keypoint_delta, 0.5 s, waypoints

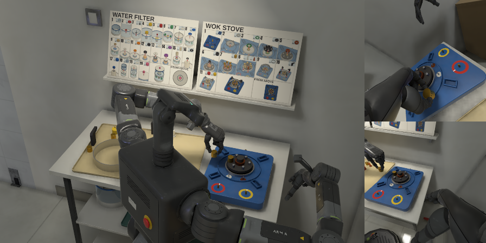R 410 1109 1199, -49 86 9, 36 11 92, 96, tips 15 -12 123, 21 106 124, 4 106 125, -13 107 122, -28 104 102. L 147 1169 1506, 0 100 0, -94 0 33, 11, tips 15 -29 124, 15 -64 125, 6 -45 62, -10 -42 56, -22 -42 51. Base. Camera 1309, 0 56 83, 100 0 0

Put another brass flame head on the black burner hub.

L582504466511500498489500502t501487496i502513496m500501501r500500500l500500500 B500500499
